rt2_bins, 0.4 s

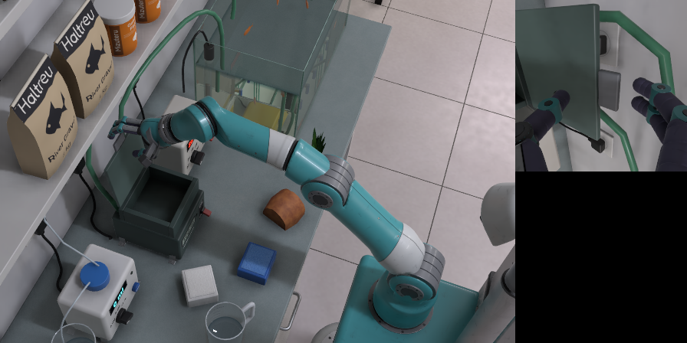R 714 -1 304, 77 7 -63, 63 4 78, 56, tips 0 -36 122, 10 34 123, -10 34 123. Camera 188 786 1526, 16 -55 -82, -94 -35 4

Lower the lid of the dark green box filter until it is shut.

0 132 128 110 127 127 128 121 128 128 128 128 128 128 128 128 128
